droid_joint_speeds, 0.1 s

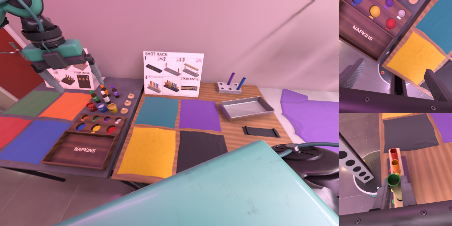R joints 37 146 -108 114 -10 74 -151, 38 -549 1010, 33 69 -64, 90 -44 0, 19. L joints 118 37 -93 105 -65 97 -111, 514 138 1192, 0 0 -100, 0 -100 0, 110. Torso joints 632. Base. Camera 124 -28 1418, 60 -22 -77, -35 -94 0

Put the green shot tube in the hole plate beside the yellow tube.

[0.00, 0.00, 0.00, 0.00, 0.00, 0.00, 0.00, 0.86, 0.00, 0.00, 0.00, 0.00, 0.00, 0.00, 0.00, 0.00, 0.000, 0.000, 0.000, 0.00]
